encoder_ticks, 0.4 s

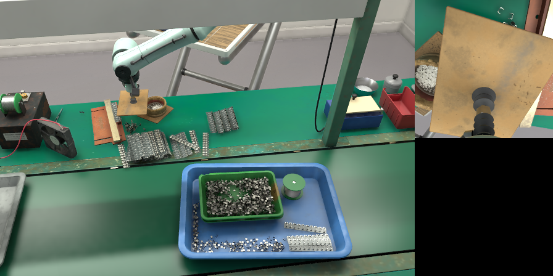R joints -63 80 -64 121 95 62 60, 629 -1 81, 0 0 -100, 88 -47 0, 0. Camera 1490 759 956, -64 -34 -69, -47 88 0
1337,2960,1325,3429,3132,2757,2734,0

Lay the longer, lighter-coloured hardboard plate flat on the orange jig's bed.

1479,2997,1292,3312,3099,2790,2597,0
